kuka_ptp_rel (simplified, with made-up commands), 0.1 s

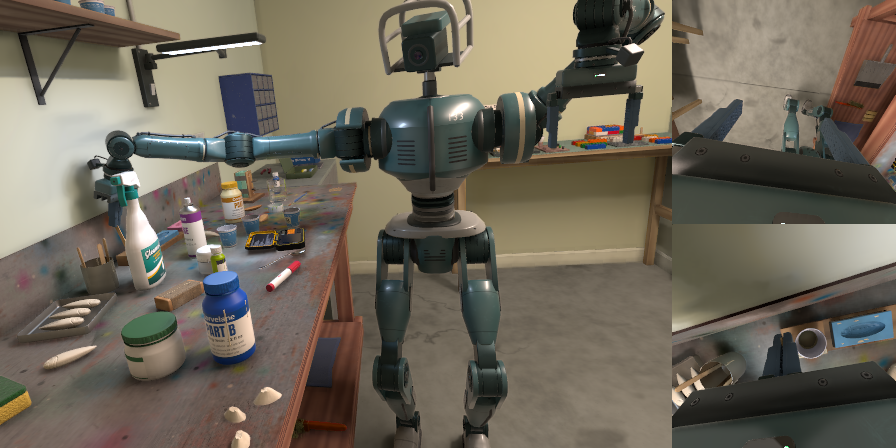R joints 88 79 -66 35 58 -87 41, 323 -825 124, 2 -34 -94, -100 -3 -1, 1. L joints -22 139 37 98 134 -88 33, 416 274 270, 0 0 -100, 0 -100 0, 110. Torso joints 382. Base. Camera 1256 1 392, -93 -22 -29, -20 97 -10

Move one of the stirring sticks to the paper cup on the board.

R: PTP_REL {A1 -1.38, A2 1.72, A3 -0.23, A4 3.75, A5 0.49, A6 0.49, A7 2.19}
R: GRIP(1.1)
